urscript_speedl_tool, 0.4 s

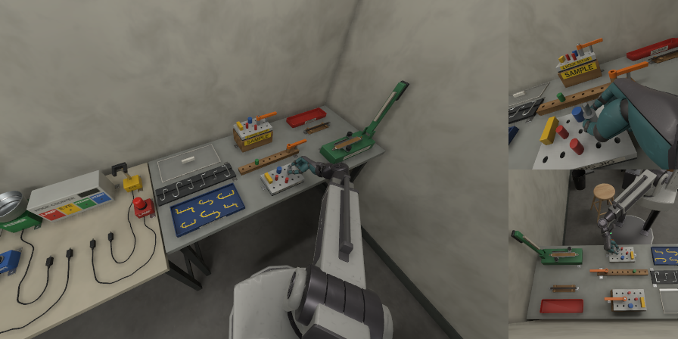R 179 713 584, -82 57 -2, -3 0 100, 2, tips 16 31 122, 15 64 123, 7 33 70, -8 29 64, -17 31 56. Base. Camera 785, 0 78 63, 100 0 0

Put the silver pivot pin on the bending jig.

speedl(in_tool([-0.019, 0.000, 0.014, 0.00, 0.00, 0.00]), a=5)
rq_move(255)
set_thumb([0.000, 0.000, 0.000])
set_index([0.000, 0.000, 0.000])
set_middle([0.000, 0.000, 0.000])
set_ring([0.000, 0.000, 0.000])
set_little([0.000, 0.000, 0.000])
set_base([0.000, 0.000, 0.000])
